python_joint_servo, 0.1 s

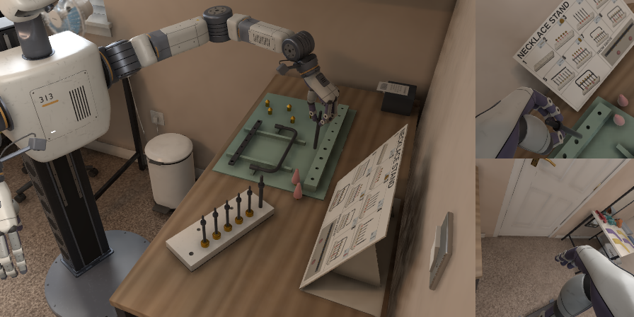R joints 91 71 -69 134 -112 103 -100, 443 -298 241, 0 -1 -100, 91 -41 0, 96, tips 15 -12 123, 21 106 124, 4 106 125, -13 107 122, -28 104 102. L joints 119 76 -116 81 91 -57 8, 588 537 200, 0 0 -100, -100 -5 0, 11, tips 15 -33 124, 24 -59 126, 6 -59 126, -10 -42 58, -22 -41 52. Torso joints 634. Base. Camera 1135 -402 897, -54 57 -62, 73 68 -1
right.servo_j([1.596, 1.238, -1.203, 2.345, -1.949, 1.791, -1.738])
right.gripper.move(0.096)
right.move_thumb(0.015, -0.012, 0.123)
right.move_index(0.021, 0.106, 0.124)
right.move_middle(0.004, 0.106, 0.125)
right.move_ring(-0.013, 0.107, 0.122)
right.move_little(-0.028, 0.104, 0.102)
left.servo_j([2.070, 1.322, -2.019, 1.422, 1.591, -0.987, 0.147])
left.gripper.move(0.011)
left.move_thumb(0.015, -0.033, 0.124)
left.move_index(0.024, -0.059, 0.126)
left.move_middle(0.006, -0.059, 0.126)
left.move_ring(-0.010, -0.042, 0.058)
left.move_little(-0.022, -0.041, 0.052)
torso.move(0.634)
base.move(0.000, 0.000, 0.000)

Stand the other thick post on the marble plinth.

right.servo_j([1.597, 1.236, -1.202, 2.344, -1.948, 1.793, -1.738])
left.servo_j([2.082, 1.332, -2.004, 1.591, 1.541, -1.006, 0.242])
left.gripper.move(0.000)
left.move_thumb(0.016, -0.041, 0.122)
left.move_index(0.023, -0.055, 0.124)
left.move_middle(0.006, -0.056, 0.124)
left.move_little(-0.021, -0.041, 0.052)
